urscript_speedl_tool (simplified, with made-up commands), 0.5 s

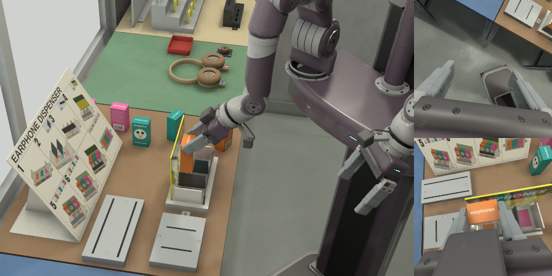R 0 925 1126, -69 72 10, 14 -1 99, 51. L 346 794 827, -43 90 -6, -15 0 99, 94. Base. Camera 1958, 3 63 78, 100 -5 0

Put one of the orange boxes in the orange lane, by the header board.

right: speedl(in_tool([-0.048, -0.008, 0.052, -0.02, 0.00, 0.02]), a=5)
right: rq_move(123)
left: speedl(in_tool([0.000, 0.000, 0.000, 0.00, 0.00, 0.00]), a=5)
left: rq_move(0)
set_base([0.000, 0.000, 0.000])
